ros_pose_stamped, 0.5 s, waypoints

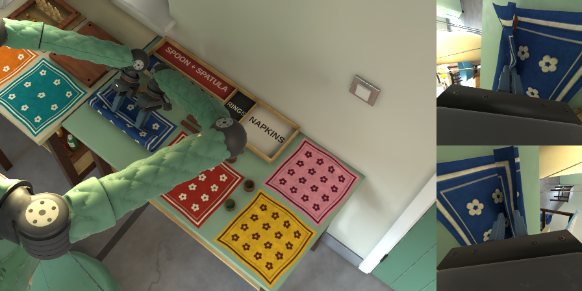R 660 -121 32, -65 18 -74, -71 19 67, 19. L 681 -2 27, -68 19 -71, 69 -18 -70, 2. Base. Camera -161 -813 1809, 43 19 -88, 42 -91 0
right_pose: {position: {x: 0.6597, y: -0.1210, z: 0.0319}, orientation: {x: 0.567, y: -0.741, z: -0.286, w: 0.219}}
right_gripper: {position: 0.0195}
left_pose: {position: {x: 0.6810, y: -0.0019, z: 0.0272}, orientation: {x: -0.733, y: -0.564, z: 0.230, w: 0.303}}
left_gripper: {position: 0.0021}
base: {forward: 0.0000, left: 0.0000, turn_left: 0.000}

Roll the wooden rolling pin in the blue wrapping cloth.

right_pose: {position: {x: 0.6663, y: -0.1236, z: 0.0528}, orientation: {x: 0.583, y: -0.763, z: -0.221, w: 0.171}}
right_gripper: {position: 0.0335}
left_pose: {position: {x: 0.6809, y: -0.0018, z: 0.0268}, orientation: {x: -0.733, y: -0.564, z: 0.230, w: 0.303}}
left_gripper: {position: 0.0002}
